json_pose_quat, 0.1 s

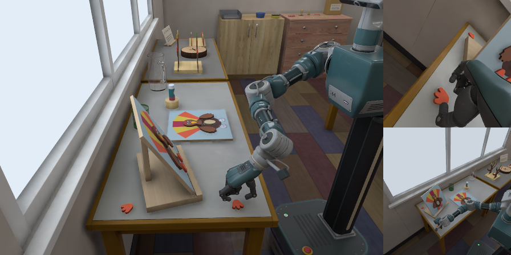R 557 239 29, 1 0 -100, 100 -3 1, 27, tips 16 17 106, 16 76 108, 6 44 74, -10 40 66, -21 39 60. Base. Camera 807 847 685, -15 -85 -51, -98 18 -1
{"arm": {"position": [0.557, 0.239, 0.029], "rotation": [0.003, 0.718, 0.696, 0.003], "gripper": 0.027, "thumb": [0.016, 0.017, 0.106], "index": [0.016, 0.076, 0.108], "middle": [0.006, 0.044, 0.074], "ring": [-0.010, 0.040, 0.066], "little": [-0.021, 0.039, 0.060]}, "base": [0.000, 0.000, 0.000]}

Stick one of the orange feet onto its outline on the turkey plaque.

{"arm": {"position": [0.555, 0.241, 0.019], "gripper": 0.028}}
